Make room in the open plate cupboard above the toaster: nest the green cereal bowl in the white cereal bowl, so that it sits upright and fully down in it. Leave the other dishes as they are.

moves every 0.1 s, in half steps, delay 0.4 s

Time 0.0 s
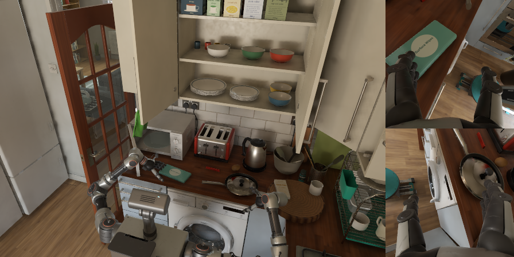C531 R589804549450564558547463580126t500425645i523574647m500574647r477574647e605809441 L450805610574567502508494401126t500576645i523426647m500426647r477426647e346819579

hold
R492500485 L485500489
R479500464 L461500475
R465498443 L437498460
R456498431 L422498451
R455498425 L417500448
R454500423 L417500448
R454500423 L417500447
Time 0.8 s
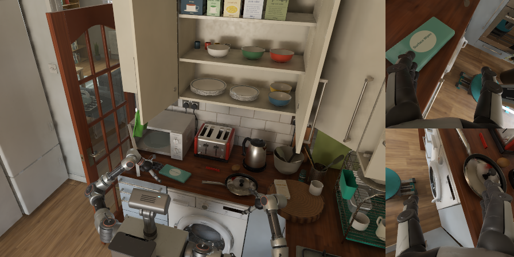C531 R587805544450564558547463580126t500425645i523574647m500574647r477574647e604807436 L444805607574567502508494401126t500576645i523426647m500426647r477426647e342819576

R454500423 L417500447
R456500422 L417500447
R456500424 L415500447
R455500425 L415500447
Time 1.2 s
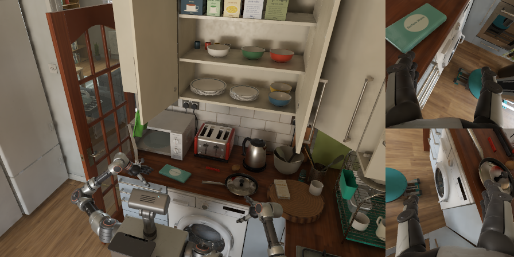C531 R578804529451564559547463580126t500425645i523574647m500574647r477574647e595795415 L428805597575567503509494401126t500576645i523426647m500426647r477426647e325818564

R454500423 L417498447
R458500430 L424498451
R465498441 L434498459e473450389
R476500461 L454500474
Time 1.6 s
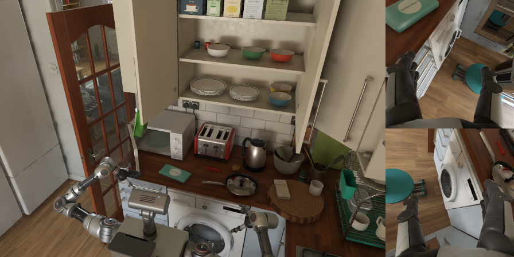C531 R567804511451564559547463580126t500425645i523574647m500574647r477574647e582790398 L408805584575567503509494401126t500576645i523426647m500426647r477426647e308812543

R490500484 L481500490
hold
hold
hold
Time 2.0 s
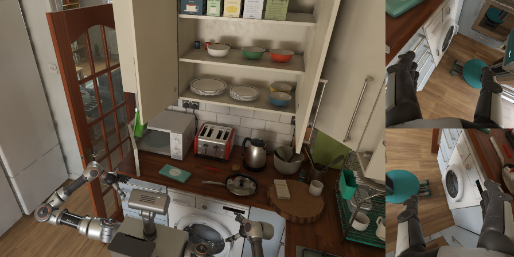C531 R558804497451564559547463580126t500425645i523574647m500574647r477574647e569792384 L392804574575566503509495401126t500576645i523426647m500426647r477426647e297799515

R500498498 L498498499
R500494500e502498501 L498494500e500492498
R500488500e502490501 L500488502e500484500
R500480500e500482500 L502480500e500478500
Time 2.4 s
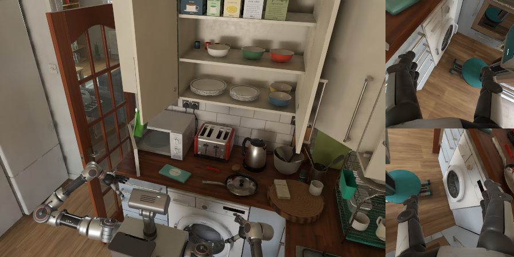C531 R557804496450564558547463580126t500425645i523574647m500574647r477574647e567793383 L391805574574567502508494401126t500576645i523426647m500426647r477426647e297798512

R500474500e500474500 L500474498e500474500
R500468500e500468500 L500468500e500468500
R500462500e500464500 L500462502e500464502
R500458500e502464501 L500458500e500468506
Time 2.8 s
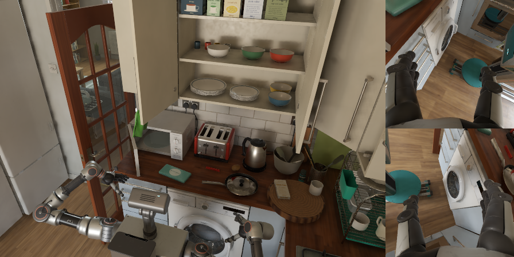C531 R557802496450564558547463580126t500425645i523574647m500574647r477574647e568792383 L391802574574567502508494401126t500576645i523426647m500426647r477426647e297796512

R500452500e502460501 L500450500e500464506
R500454500e500458502 L500454500e500460502
R500464500e500464500 L500464500e500464500
R500466500e500466500 L500466500e500464500
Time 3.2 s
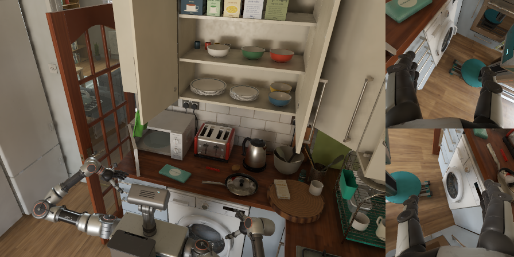C531 R557795496450564558547463580126t500425645i523574647m500574647r477574647e568786383 L391795574574567502508494401126t500576645i523426647m500426647r477426647e297790512

R500462500e500464500 L500464500e500464500
R500464500e500464500 L500464500e500466500
R500466500e500464500 L500464500e500464500
R500464500e500462500 L500462500e500462500
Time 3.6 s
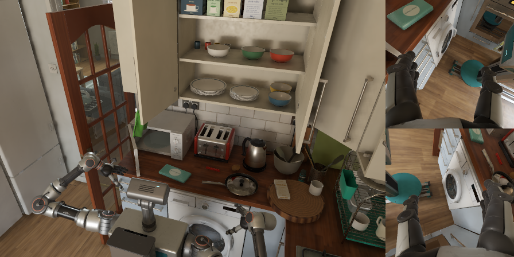C531 R557785496450564558547463580126t500425645i523574647m500574647r477574647e568777384 L391785574574567502508494401126t500576645i523426647m500426647r477426647e297782513

R500462500e500462500 L500464500e500460498
R500462500e500462500 L500464500e500460498
R500460500e500460500 L500460500e500462500
R500460500e500460500 L500460500e500462500
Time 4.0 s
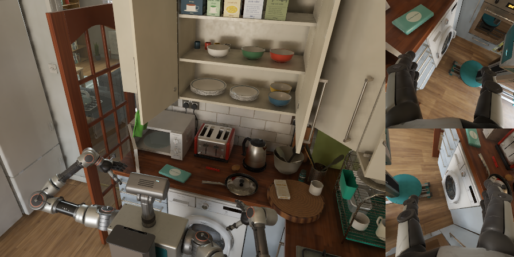C531 R557778496450564558547463580126t500425645i523574647m500574647r477574647e568769384 L391778574574567502508494401126t500576645i523426647m500426647r477426647e297774513

R500462500e500462500 L500462500e500460500
R500462500e500462500 L500462500e500460498
R500462500e500462500 L500462500e500462500
R500462500e500462500 L500462500e500464500
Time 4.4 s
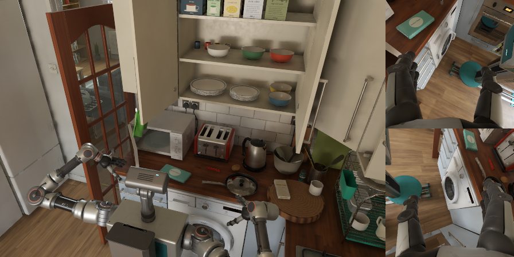C531 R557769496450564558547463580126t500425645i523574647m500574647r477574647e568761384 L391769574574567502508494401126t500576645i523426647m500426647r477426647e297765513

R500462500e500462500 L500462500e500462500
R500460500e500462500 L500462500e500462500
R500464500e500462500 L500464500e500462500
R500462500e500460500 L500460500e500460500
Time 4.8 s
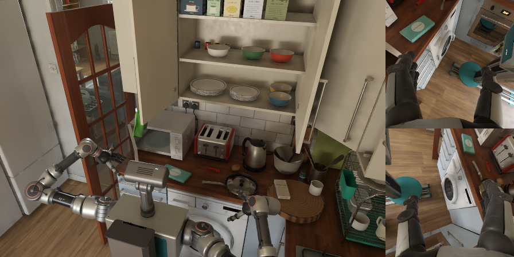C531 R557761496450564558547463580126t500425645i523574647m500574647r477574647e568752384 L391761574574567502508494401126t500576645i523426647m500426647r477426647e297757513

R500460500e500458500 L502458500e500458500
R500460500e500458500 L500460500e500458498
R500458500e500458500 L500458500e500458498
R500458500e500458500 L500460500e500458498
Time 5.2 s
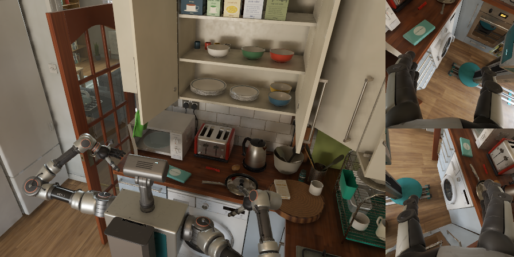C531 R557752496450564558547463580126t500425645i523574647m500574647r477574647e568744384 L391752574574567502508494401126t500576645i523426647m500426647r477426647e297749513

R500458500e500458500 L500458500e500458500
R500460500e500458500 L500460500e500458498
R500456500e500458500 L500456500e500458500
R500458500e500460500 L500458500e500460500
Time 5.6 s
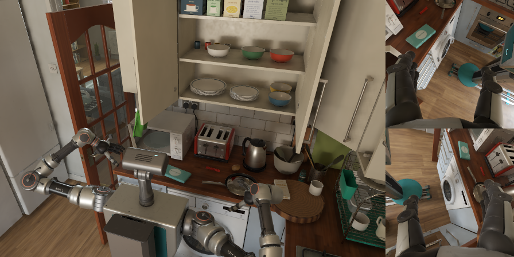C531 R557743496450564558547463580126t500425645i523574647m500574647r477574647e568734384 L391743574574567502508494401126t500576645i523426647m500426647r477426647e297739513

R500464500e500462500 L500464500e500462498
R500464500e500462500 L500462500e500460498
R500458500e500460500 L500458500e500460500
R500460500e500460500 L500462500e500462500
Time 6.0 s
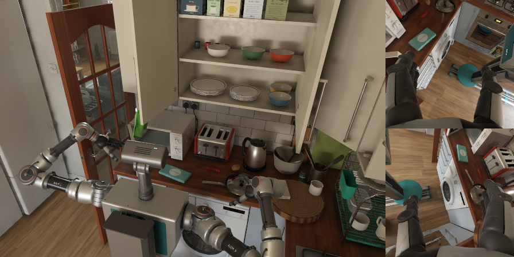C531 R557733496450564558547463580126t500425645i523574647m500574647r477574647e568725384 L391733574574567502508494401126t500576645i523426647m500426647r477426647e297730513

R500462500e500460500 L500462500e500462500
R498460500e500460500 L500460500e500458500
R500458500e500460500 L500460500e500458500
R500460500e500460500 L500460500e500460500
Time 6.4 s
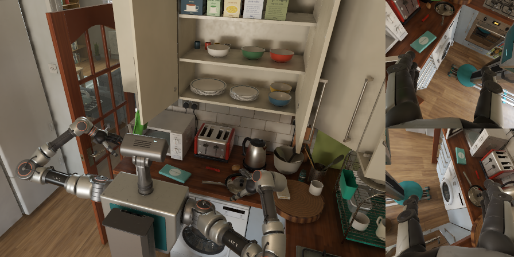C531 R557725496450564558547463580126t500425645i523574647m500574647r477574647e568717384 L391725574574567502508494401126t500576645i523426647m500426647r477426647e297721513

R500460500e500460500 L500460500e500460500
R500460500e500460500 L500460500e500460500
R500464500e500460498 L500464500e500458498
R500470500e497460497 L500470500e498454492
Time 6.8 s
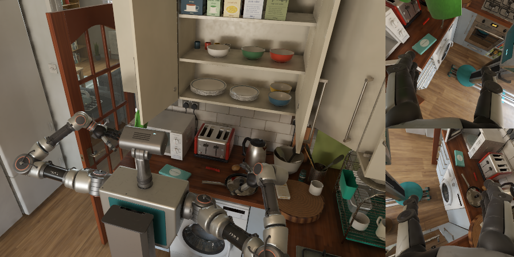C531 R557717496450564558547463580126t500425645i523574647m500574647r477574647e568708384 L391717574574567502508494401126t500576645i523426647m500426647r477426647e297712513

R500476500e498468499 L500476500e498462492
R500484500e498480500 L500482500e498480499
R500488500e500490500 L500488500e500490500
hold
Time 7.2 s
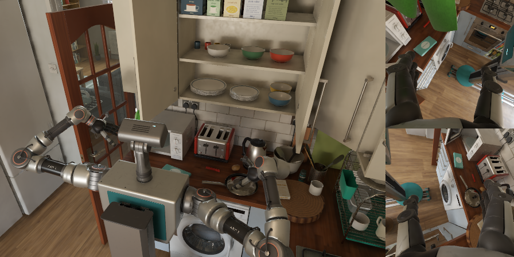C531 R557708496450564558547463580126t500425645i523574647m500574647r477574647e568699383 L391708574574567502508494401126t500576645i523426647m500426647r477426647e297704513

hold
hold
hold
R500496500 L500494500
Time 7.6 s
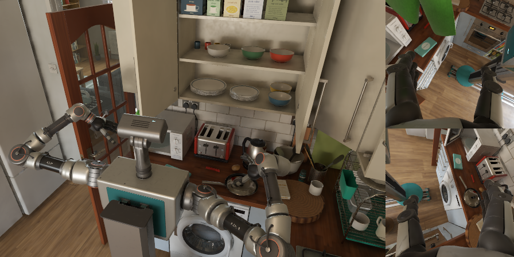C531 R557704496450564558547463580126t500425645i523574647m500574647r477574647e568694383 L391705574574567502508494401126t500576645i523426647m500426647r477426647e297698512

R500484500e500484500 L500482500e500486500
R500468500e500466500 L500468500e500468500
R500456500e500456500 L500456500e500456500
R500448500e502454501 L500448500e501458506
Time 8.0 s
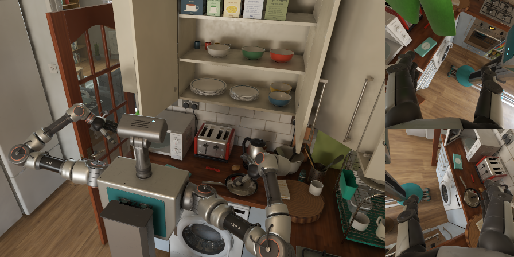C531 R557704496450564558547463580126t500425645i523574647m500574647r477574647e568694383 L391705574574567502508494401126t500576645i523426647m500426647r477426647e297698512

R500450500e502456501 L500450500e501460506
R500456500e500458500 L500456500e500460502
R500460500e500460500 L500460500e500460500
R500458500e500460500 L500460500e500458500
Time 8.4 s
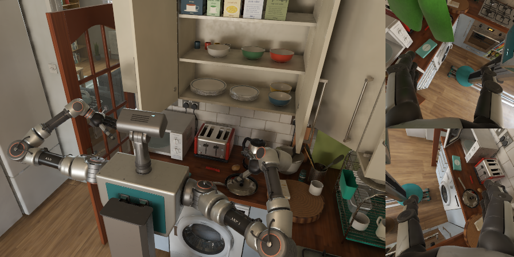C531 R557697496450564558547463580126t500425645i523574647m500574647r477574647e568688383 L391697574574567502508494401126t500576645i523426647m500426647r477426647e297692512

R500462500e500460500 L500462500e500458498
R500472500e497462497 L500472500e498456492
hold
hold
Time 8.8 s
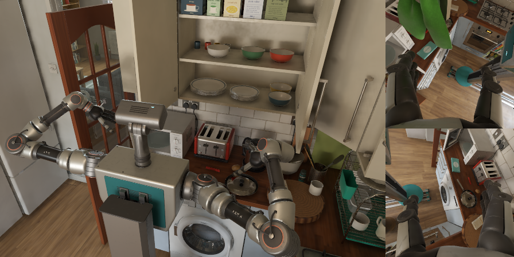C531 R557687496450564558547463580126t500425645i523574647m500574647r477574647e568678383 L391687574574567502508494401126t500576645i523426647m500426647r477426647e297683513

hold
hold
L500498500
B500500501
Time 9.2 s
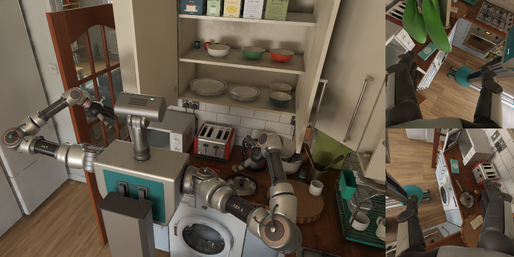C531 R557682496450564558547463580126t500425645i523574647m500574647r477574647e568671383 L391682574574567502508494401126t500576645i523426647m500426647r477426647e297675512

B504500508
B511500521
B518500535
B525499548
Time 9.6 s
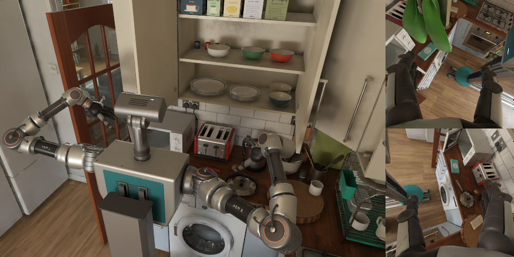C531 R557682496450564558547463580126t500425645i523574647m500574647r477574647e568671383 L391682574574567502508494401126t500576645i523426647m500426647r477426647e297675512

B531498559
B535497567
B536494571
B536492571
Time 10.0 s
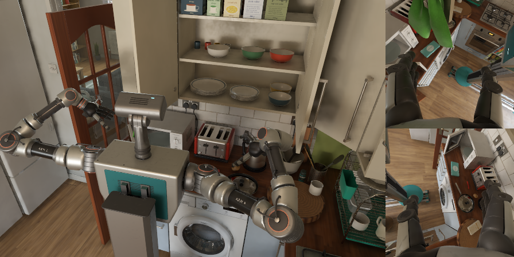C531 R556682508446564555540463584126t500425645i523574647m500574647r477574647e573671394 L384682573574567508516494401126t500576645i523426647m500426647r477426647e295675507

B534491569
B531490563
B526490554
B520491543
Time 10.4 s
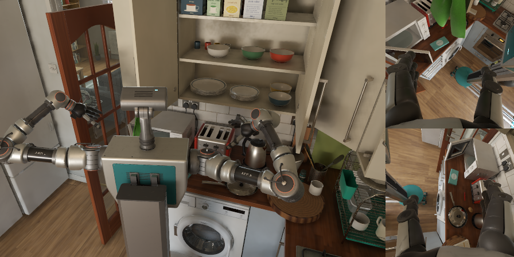C531 R549682546436564542522463590126t500425645i523574647m500574647r477574647e589671435 L368682574571567523536494407126t500576645i523426647m500426647r477426647e294675490

B514494530
B507497516
hold
hold
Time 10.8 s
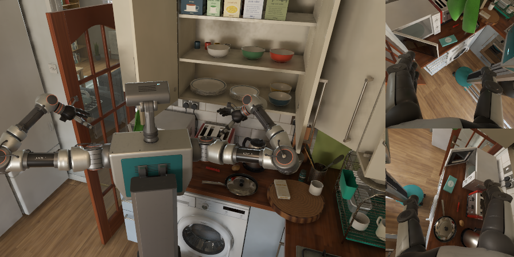C531 R540682576429564529505464593126t500425645i523574647m500574647r477574647e599671476 L356682571566567535552494415126t500576645i523426647m500426647r477426647e299675474

hold
hold
hold
hold
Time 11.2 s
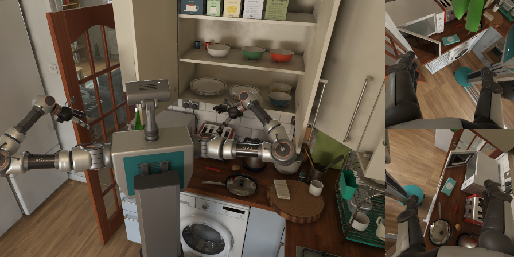C531 R537682582428564526501464593126t500425645i523574647m500574647r477574647e601671489 L354682569564567538556494417126t500576645i523426647m500426647r477426647e302675469

hold
hold
hold
E490506
